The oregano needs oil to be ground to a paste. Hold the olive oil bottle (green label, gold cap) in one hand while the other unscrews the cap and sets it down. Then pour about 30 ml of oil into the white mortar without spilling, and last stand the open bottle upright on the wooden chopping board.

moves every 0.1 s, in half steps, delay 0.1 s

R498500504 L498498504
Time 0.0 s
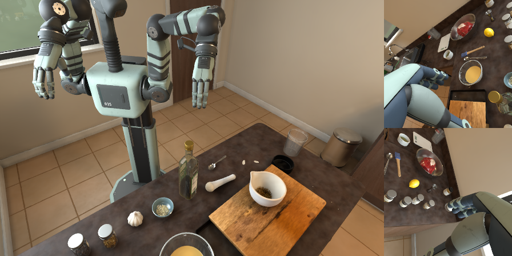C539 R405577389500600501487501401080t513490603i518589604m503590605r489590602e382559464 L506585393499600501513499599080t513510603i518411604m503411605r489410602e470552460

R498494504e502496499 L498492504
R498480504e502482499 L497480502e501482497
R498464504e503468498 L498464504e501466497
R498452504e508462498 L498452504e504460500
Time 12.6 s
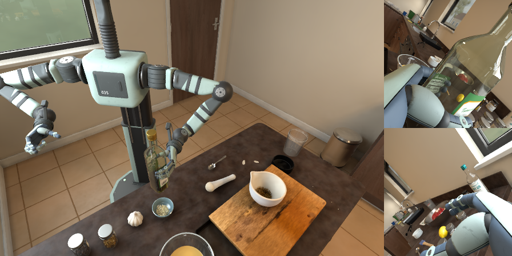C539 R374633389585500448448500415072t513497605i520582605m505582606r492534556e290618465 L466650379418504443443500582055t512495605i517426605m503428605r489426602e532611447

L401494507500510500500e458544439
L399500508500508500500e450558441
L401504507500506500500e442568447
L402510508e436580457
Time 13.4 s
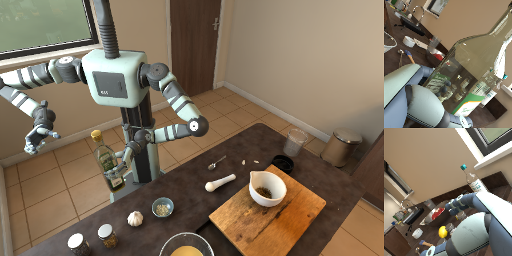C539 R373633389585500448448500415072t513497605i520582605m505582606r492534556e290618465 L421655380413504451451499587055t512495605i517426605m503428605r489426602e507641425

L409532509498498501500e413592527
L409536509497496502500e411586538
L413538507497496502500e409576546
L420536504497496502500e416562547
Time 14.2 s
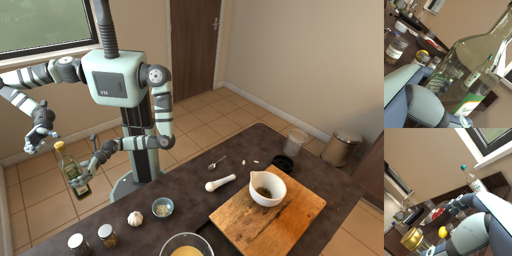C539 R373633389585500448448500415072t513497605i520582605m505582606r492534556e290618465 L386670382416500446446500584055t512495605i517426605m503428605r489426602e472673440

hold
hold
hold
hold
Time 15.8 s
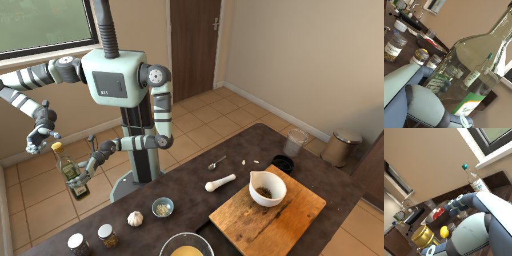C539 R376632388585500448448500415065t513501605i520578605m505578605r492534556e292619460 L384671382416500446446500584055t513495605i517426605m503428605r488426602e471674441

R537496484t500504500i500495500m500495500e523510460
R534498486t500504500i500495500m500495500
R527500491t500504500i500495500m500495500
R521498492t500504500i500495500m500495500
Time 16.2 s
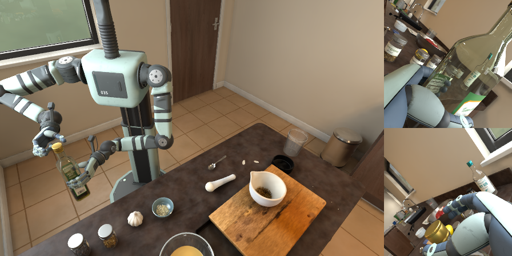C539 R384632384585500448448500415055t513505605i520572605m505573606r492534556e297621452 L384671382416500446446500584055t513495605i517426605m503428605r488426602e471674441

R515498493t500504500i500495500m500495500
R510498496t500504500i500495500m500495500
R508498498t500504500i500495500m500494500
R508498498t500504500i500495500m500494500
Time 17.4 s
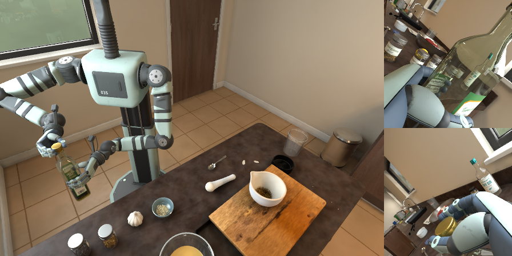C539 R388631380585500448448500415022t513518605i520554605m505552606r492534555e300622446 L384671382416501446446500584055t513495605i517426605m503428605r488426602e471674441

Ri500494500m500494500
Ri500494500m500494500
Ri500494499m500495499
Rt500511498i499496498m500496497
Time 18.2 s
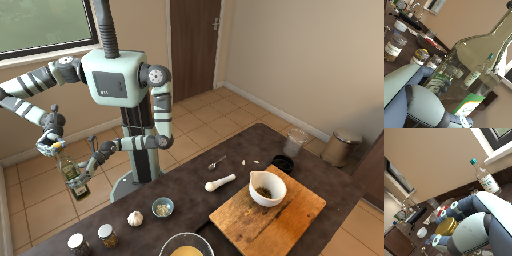C539 R388631380585500448448500415010t513522604i521545605m505544605r491534553e300622446 L384671382416501446446500584055t512495605i517426605m503428605r489426602e471674441

R504500502t504530487i494490495m499481488r500501498
Rm498482488
Ri496487493r500501498
hold
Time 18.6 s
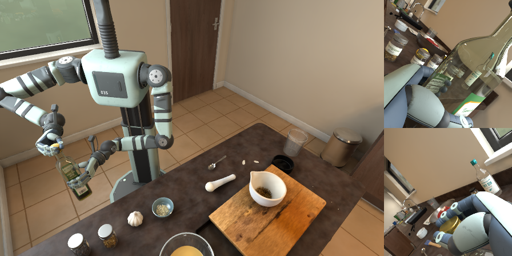C539 R388631380585500448448499415004t511526603i518543604m505543605r491537549e300622446 L384671382416501446446500584055t512495605i517426605m502428605r488426603e471674442

R505502504502494499500 L501494502498504501500
R504502502502488499500 L501494502498510501500
R504502502500480500500i496489495m498482488r500499499 L503494501497516499500
R504500502500472500500 L503494501497522499500
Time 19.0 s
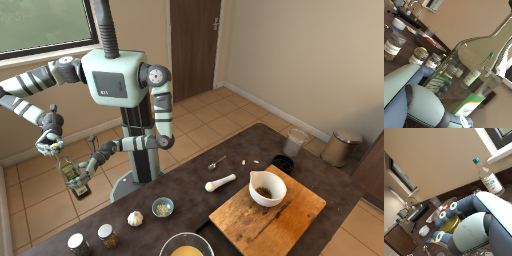C539 R388631380587500451451499413003t512526603i520540603m505543604r491537548e299620448 L384671382414500449449500586055t512495605i517426605m502428605r488426602e473673441

R504500502502466499500 L503496501500528500500
R507502503501462497500 L502496503500532500500
R507500503501460497500 L502496503500534500500
R505500504502460499500 L503496501498536501500
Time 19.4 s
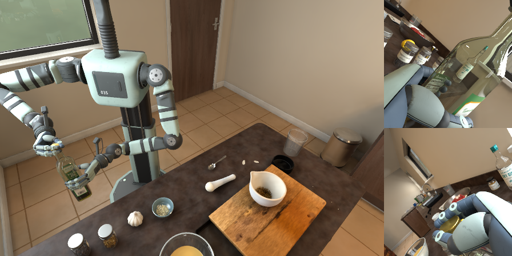C539 R389631381596501472472499404002t513526603i521539603m505541604r491536545e295613452 L384671382406500465465500594055t512495605i517426605m502428605r488427602e483667435

R507500503501460497500i496491495m498486491 L503496501497536499500
R507500503501458497500 L501496502499534498500
R507498503502460496500 L500494500500534500500
R505500504502464496500 L503494498498530501500e522470482
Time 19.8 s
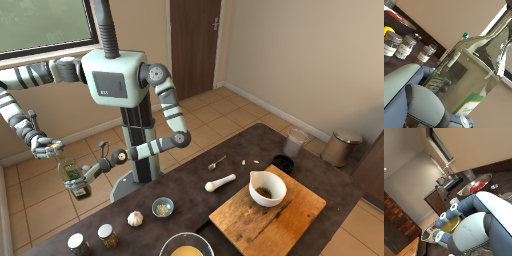C539 R389631381600501501501499400001t512526603i518540603m505541604r491536545e295609452 L384671383401500489489500599055t513496605i517427605m502428605r488428603e492659429

R503502505502472499500t506528487m498484489 L505494497497522499500
R503500505502480499500 L503494498497516499500t500471498m502513498r501507499
R503500505503488498500 L503492498497510499500
hold
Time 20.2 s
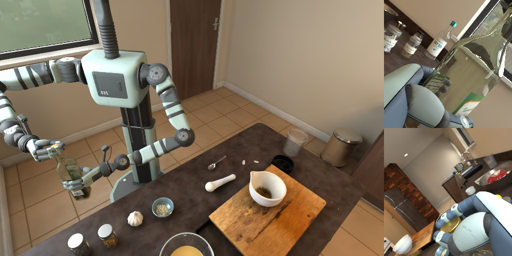C539 R390631382598501521521499402002t512526603i518541604m505541604r491537546e297609449 L384671383400500507507499600055t513496605i517427605m503428605r488428603e496654426

hold
Rt505522492i499492496m499487492r500500501
Rt502508498i500497499m500495498
Rt500499500i500501500m501500500r500500501
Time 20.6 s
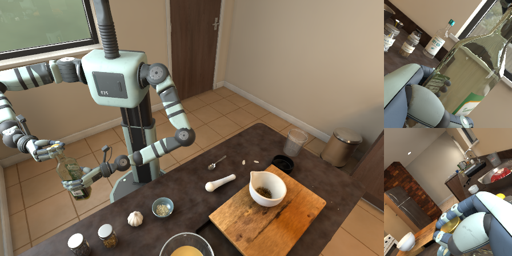C539 R390631382597500523523498403002t511526603i518541604m505542604r491537545e298609448 L384671383400500509509499600055t513496605i517427605m503429606r489427603e496653426

Rm500500499r500500501
Ri500501500m500500499r500500501
Rt501500500i500501500m499500499r500500499
Rt501498500i500503500m499501499r500500499
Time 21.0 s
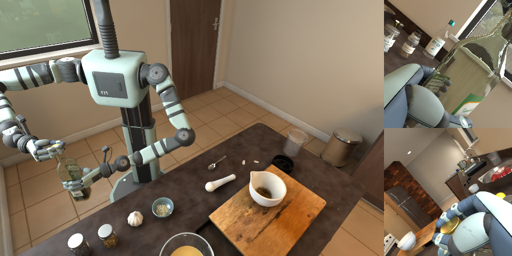C539 R390631383597500524524499403007t511524603i518542604m506545606r491537546e298609448 L384671383400500509509499600055t511495605i517427605m503428606r489427603e496653426

Rt501494500i500511500m500508499r500499501
Rt501489501i501519501m500516499r500498505
Rt501487501i499521500m500522498r501497509
Rt500488501i500520500m500518500r501498507
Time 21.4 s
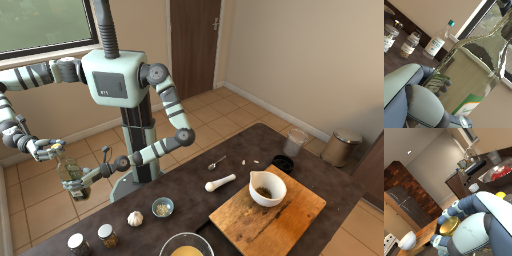C539 R390632383597500524524500403021t512518604i519552604m505552605r491536547e298609448 L384671383400500509509500600055t511495605i517427605m503428606r489427602e496653426

Rt500489500i500513500m500512500r500499505
Rt500490500i501510501m500508501r500500506
Rt500494500i501505501m500505501r500500506 Lt503471498i499524497
Rt500498500r500501505
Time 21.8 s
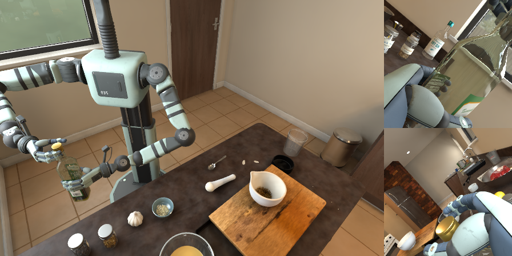C539 R390632382597500524524500403055t512504604i519572605m505571604r492533555e298609448 L384671383400500509509500600055t511495605i518427605m504428606r489427602e496653426

Rt500501500
Rt500502500 Lt504471498
Rt500503500r499500500
R501498502r500500499
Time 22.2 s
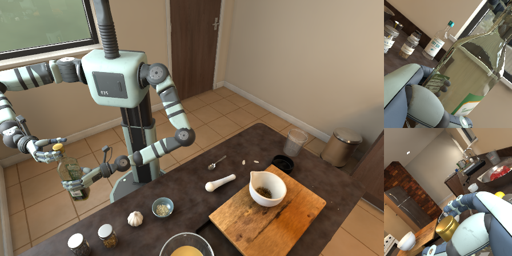C539 R390632382597500523523500403059t512502604i520574605m505574605r492534559e298609448 L384671383400500509509500600055t511495605i517427605m504428606r489427602e496653426

R499498503
R497498502r500499499
R497498502r500500499
R497498502
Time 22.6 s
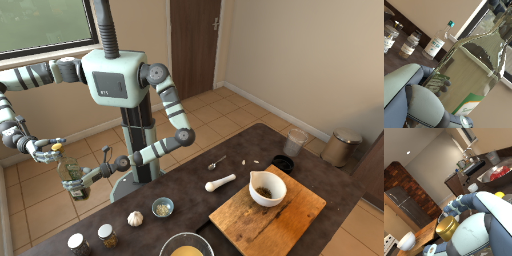C539 R389632382597500523523500403057t512504604i520574605m505574605r492534558e298609448 L384671383400500509509500600055t512495605i517427605m504428606r489427602e496653426

R494498501r500500499
R494498501r500500499
R494498501
R491498501499500503500r500500499
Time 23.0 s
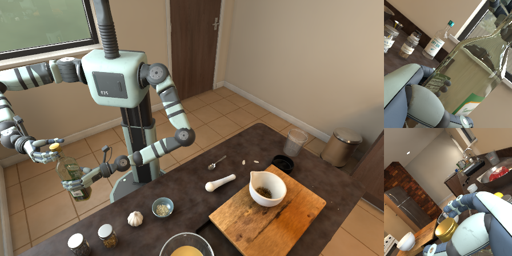C539 R388632382597500523523500403057t512504604i520574605m505574605r492534557e297609449 L384671383400500509509500600055t513495605i517427605m503428606r489427602e496653426

R492496502501504509500
R493492504503508517500
R493490507506512525500
R493490507508514528500
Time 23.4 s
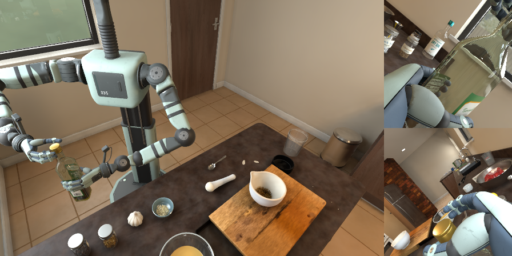C539 R385631382598506521520503402057t512504604i520574605m505574605r492534556e296606451 L384671383400500509509500600055t513495605i517427605m503428606r489427602e496653426

R493488507507514531500
R493488507508514533500e495462519
R494488506508516533500
R499490505508516533500
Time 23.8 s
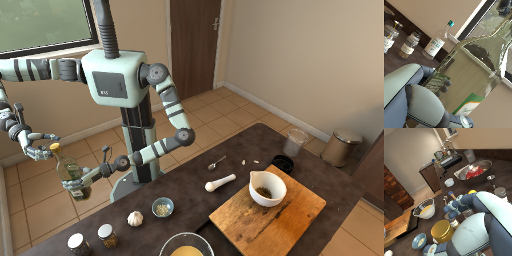C539 R383630382596527511508512401057t512504604i520574605m505574605r492534556e294597457 L384671383400500509509500600055t513495605i517427605m503428606r489427602e496653426

R503490505508514533500
R506490506508514533500
R508490505508516533500
R510490505508514533500
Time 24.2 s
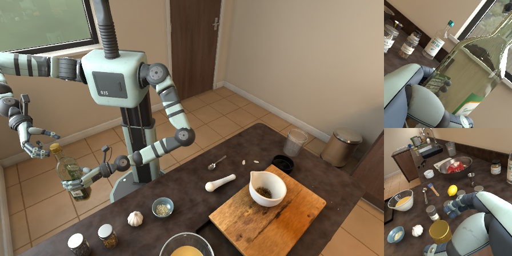C539 R383629382587549502492518402057t512504604i520574605m505574605r492534556e296587457 L384671383400500509509500600055t513495605i517427605m503428606r489427602e496653426

R510490505508514533500
R510492505507516531500
R509492504507516531500
R509492504508514533500
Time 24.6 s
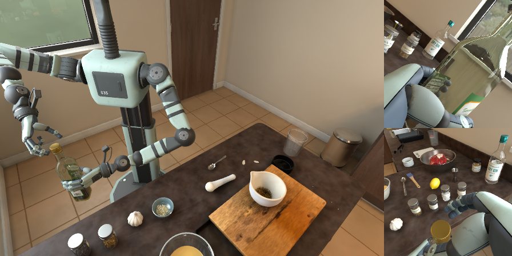C539 R384628383572569496476520405057t512504604i520574605m505574605r492534556e305573454 L384671383400500509509500600055t513495605i517427605m503428606r489427602e496653426

R509492504508514533500
R509492504508516533500
R509494504508516533500e578456478
R509494504508514533500
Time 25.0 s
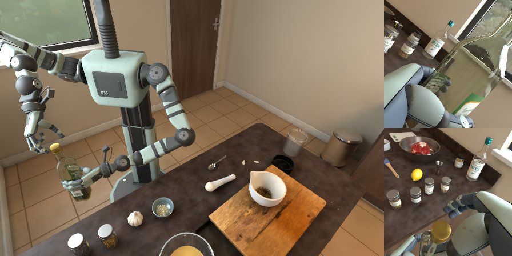C539 R384627383553585494460518410057t512504604i520574605m505574605r492534556e320560450 L384671383400500509509500600055t513495605i517427605m503428606r489427602e496653426

R509494504507514531500
R509494504507516531500
R509496504508516533500
R507496503508514533500
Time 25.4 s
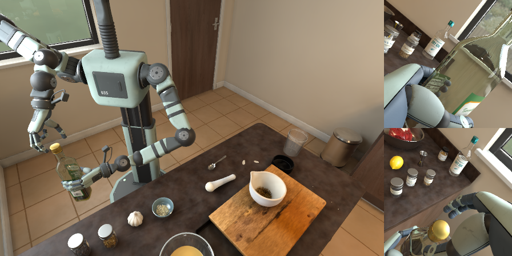C539 R385626383530595494446512417057t512504604i520574605m505574605r492534556e339552447 L384671383400500509509500600055t513495605i517427605m503428606r489427602e496653426

R507496503507514531500
R507496503508514528500
R505496504505510520500e574498502
R502496503503506512500
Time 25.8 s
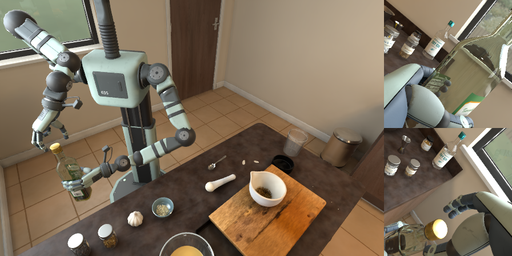C539 R386625383506600499435503424057t512504604i520574605m505574605r492534556e359550445 L385671383400500509509500600055t513495605i517427605m503428606r489427602e496653426

R499498503501502506500
R498500504
hold
hold
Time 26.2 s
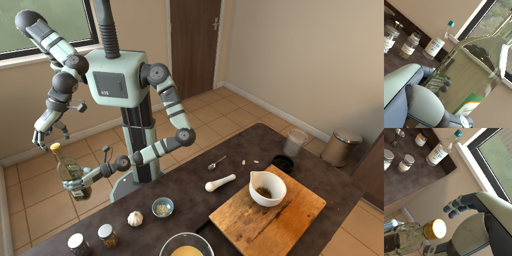C539 R387625383500600500433500426057t512504604i520574605m505574605r492534556e365549446 L385671383400500509509500600055t513495605i517427605m503428606r489427602e496653426

R492502502 L498496504
R487508501 L496496505499500503500
R488514503 L493498504500500504500
R492516502 L493498504500500504500
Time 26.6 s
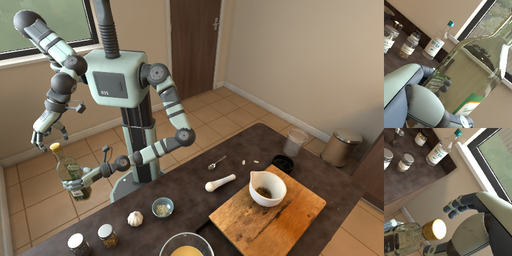C539 R385626383500600500433500426057t512504604i520574605m505574605r492534556e364549445 L384671383400499509509500600055t513495605i517427605m503428606r489427602e495653426

R495516503 L495498503500500504500
R498514504 L495498503500500504500
R500508504 Li501524497m500513497
R500504504
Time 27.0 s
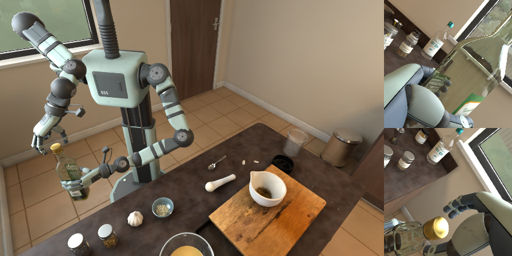C539 R384630382500600500433500426057t512504604i520574605m505574605r492534556e363551444 L383671383401495509509500600055t513495605i517427605m503428606r489427602e494655426

hold
hold
hold
hold
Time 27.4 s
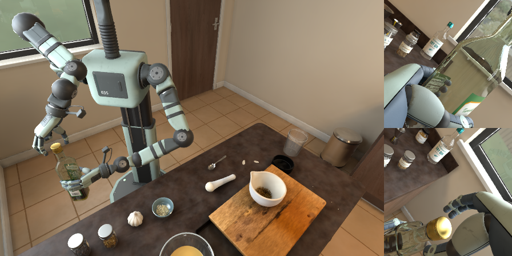C539 R385631383500600500433500426057t512504604i520574605m505574605r492534556e363551444 L383671383401495509509500600055t513495605i517427605m503429606r489427602e494655427

hold
L498496504
hold
hold
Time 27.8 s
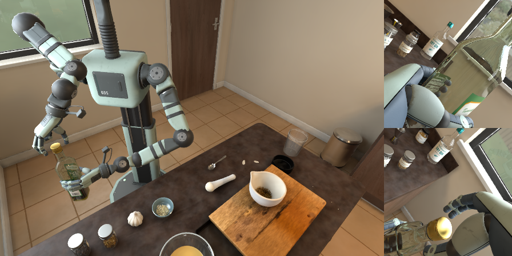C539 R385631382500600500433500426057t512504604i520574605m505574605r492534556e363551444 L383671383401495509509500600055t513495605i518427605m503429606r489427602e494655427

L498498504
hold
Rt500502500i500498500m500498500
Rt500505500i500495500m500495500
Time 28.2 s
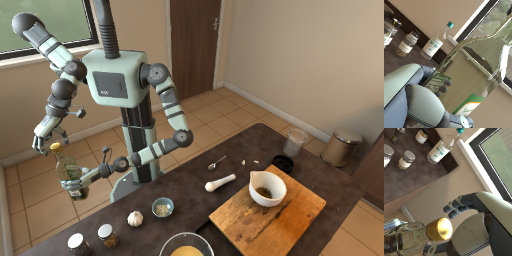C539 R385631383500600500433500426057t512504604i520574605m505574605r492534556e363551444 L383671383401495509509500600055t513495605i518427605m503429606r489427602e494655427

Rt500505500
Rt500505500i500495500m500495500
Rt500505500i500495500m500495500
Rt500505500i500495500m500495500
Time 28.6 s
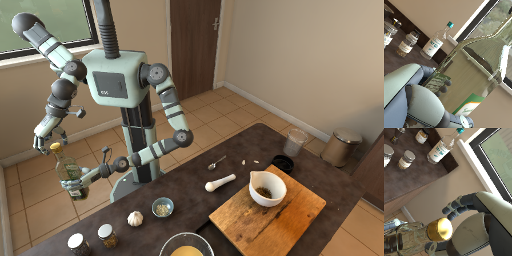C539 R385631383500600500433500426047t512509604i520569605m505569605r492534556e363551444 L383671383401495509509500600055t513495605i518427605m503429606r489427602e493655427

Rt500504500i500495500m500495500
Rt500504500i500495500m500495500
Rt500504500i500495500m500495500
Rt500504500i500495500m500495500
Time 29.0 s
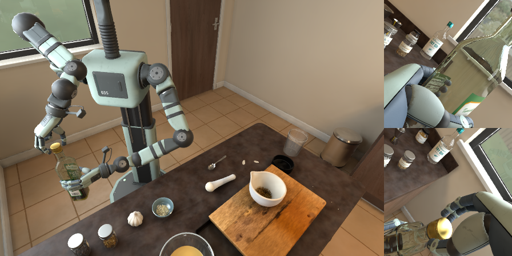C539 R385631383500600500433500426036t513514604i520563605m505563605r492534556e363551444 L383671383401495509509500600055t513495605i518427605m503429606r489427602e494655427

Rt500504500i500495500m500495500
Rt500504500i500495500m500495500
Rt500499500i500495500m500500499
Rt500503499i500499499m500498499
